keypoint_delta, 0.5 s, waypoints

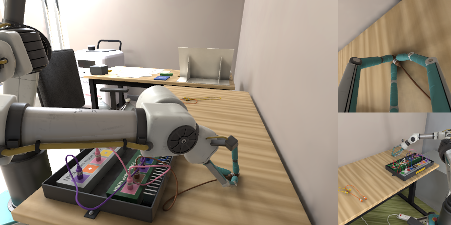R 173 333 430, 64 71 31, -64 71 -31, 11, tips 0 -11 199, 11 5 199, -12 5 199. Base. Camera 346, 1 36 93, 100 -2 0

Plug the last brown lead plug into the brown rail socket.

R497469499487512497501496502t500502499i494498498m507498498
